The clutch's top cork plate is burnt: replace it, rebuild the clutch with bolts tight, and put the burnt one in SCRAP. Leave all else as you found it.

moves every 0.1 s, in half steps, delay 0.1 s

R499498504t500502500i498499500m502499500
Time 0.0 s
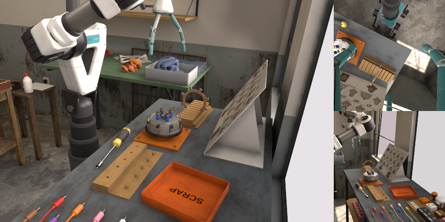C523 R496554534500600500542500591175t500404700i583548700m417548700e472497448

Rt500506500i494496501m506496501
Rt500524505i481489505m523487506
Rt500527506i480489505m524486506
R499500502t500527504i483490503m524486504
Rt500525502i489494501m522488502
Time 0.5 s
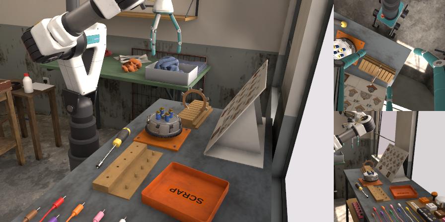C523 R496553534500600500542500591127t500431705i563536704m441534705e472497448

Rt500520500i492495499m517490500
Rt500516499i492496499m513492499
Rt500511497i493496498m509495497
Rt500509497i493496498m508496497
Rt500509497i493496498m507496497
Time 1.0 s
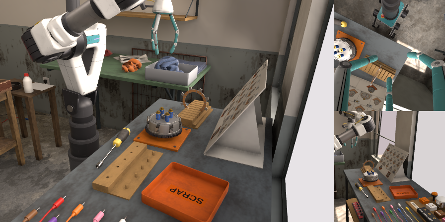C523 R496554534500600500542500591077t500461704i549528703m465520704e472497447

Rt500509496i493496497m507496496
Ri494496498m506496497
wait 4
R498498506
hold
R498496506
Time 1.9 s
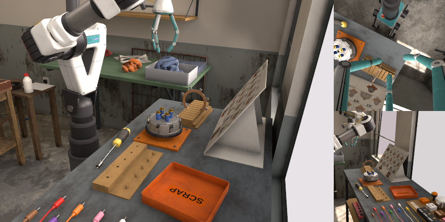C523 R496554534500600500542500591056t500471699i539522700m475514700e472497447

hold
hold
hold
B499499500
B493491500
B485480500
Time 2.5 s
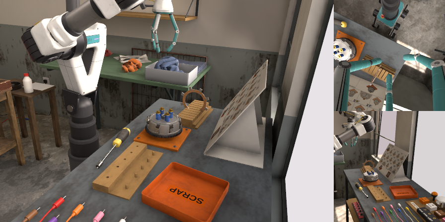C523 R496553535500600500542500591056t500471699i539522700m475514700e472497448

B478470500
B477470500
B483478500
hold
hold
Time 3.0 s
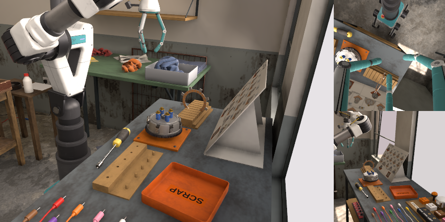C523 R481553526500600501542499591056t500471699i539522700m475514700e458497440

R511504521
hold
hold
hold
hold
